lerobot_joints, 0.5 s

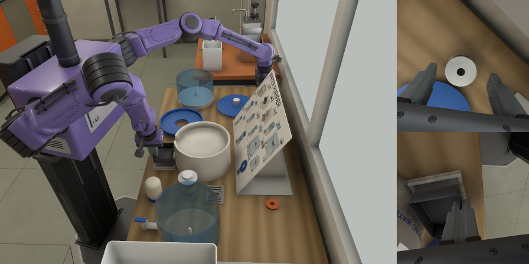R joints 127 -10 51 126 -77 -24 23, 237 71 58, -6 25 -97, -97 -25 0, 2. L joints 106 49 31 50 -35 -67 -130, 587 579 72, 11 11 -99, 70 -72 0, 78. Torso joints 678. Base. Camera 694 -674 850, -27 73 -63, 95 31 -5
{"right_j1.pos": 126.8, "right_j2.pos": -9.6, "right_j3.pos": 51.5, "right_j4.pos": 125.6, "right_j5.pos": -76.6, "right_j6.pos": -24.5, "right_j7.pos": 22.7, "right_grip.pos": 2, "left_j1.pos": 106.3, "left_j2.pos": 49.3, "left_j3.pos": 30.8, "left_j4.pos": 50.1, "left_j5.pos": -35.5, "left_j6.pos": -66.6, "left_j7.pos": -129.8, "left_grip.pos": 83, "t1.pos": 677.6, "forward.pos": 0.0, "left.pos": 0.0, "turn_left.pos": 0.0}

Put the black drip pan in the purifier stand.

{"right_j1.pos": 123.5, "right_j2.pos": -12.1, "right_j3.pos": 48.7, "right_j4.pos": 123.3, "right_j5.pos": -83.7, "right_j6.pos": -22.9, "right_j7.pos": 27.3, "right_grip.pos": 0, "left_j1.pos": 106.5, "left_j2.pos": 49.4, "left_j3.pos": 30.7, "left_j4.pos": 50.2, "left_j5.pos": -35.5, "left_j6.pos": -66.6, "left_j7.pos": -129.8, "left_grip.pos": 83, "t1.pos": 677.0, "forward.pos": 0.0, "left.pos": 0.0, "turn_left.pos": 0.0}
